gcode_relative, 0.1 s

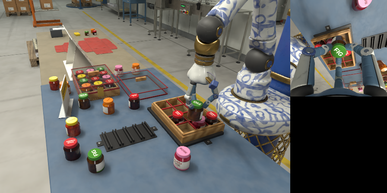R 437 82 158, 0 0 -100, 68 -73 0, 37, tips 0 -27 146, 23 13 146, -22 13 146. Base. Camera 882 579 545, -38 -78 -49, -90 43 2

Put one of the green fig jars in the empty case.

G91 G1 X5.6 Y-5.0 Z-6.4 A0.0 B0.1 C-7.3 S22.3
